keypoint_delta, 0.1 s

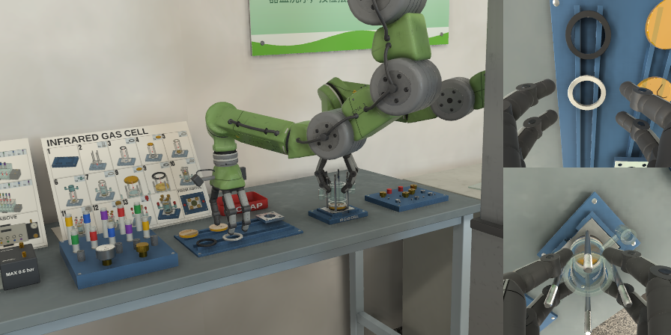R 215 382 1444, 0 100 0, 96 0 -29, 29, tips 19 -21 147, 18 24 146, -18 22 146, -18 -20 146. L -74 415 1268, 1 100 0, -45 0 89, 65, tips 18 41 147, 18 -41 147, -18 -40 147, -18 41 147. Base. Camera 467, -1 21 98, 100 5 0

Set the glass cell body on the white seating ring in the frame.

R501504500513499496484499504t499514495i500480493m500480493r500518493 L500500500498500503502500495t500500500r500500500 B500500500
